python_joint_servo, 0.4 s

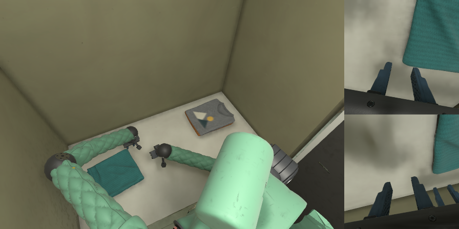R joints 8 20 -36 116 2 -84 48, 654 -77 150, 53 4 -84, 10 99 11, 36. L joints 85 17 -125 85 71 -55 75, 816 24 124, 22 9 -97, 9 99 11, 36. Torso joints 931. Base. Camera 53 214 1404, 49 -36 -79, -62 -79 -2
right.servo_j([0.140, 0.341, -0.623, 2.029, 0.033, -1.458, 0.839])
right.gripper.move(0.036)
left.servo_j([1.488, 0.290, -2.190, 1.483, 1.237, -0.958, 1.303])
left.gripper.move(0.036)
torso.move(0.931)
base.move(0.000, 0.000, 0.000)

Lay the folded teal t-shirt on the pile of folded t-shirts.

right.servo_j([0.139, 0.248, -0.691, 1.932, -0.038, -1.379, 0.901])
left.servo_j([1.431, 0.291, -2.158, 1.432, 1.192, -1.003, 1.267])
torso.move(0.929)
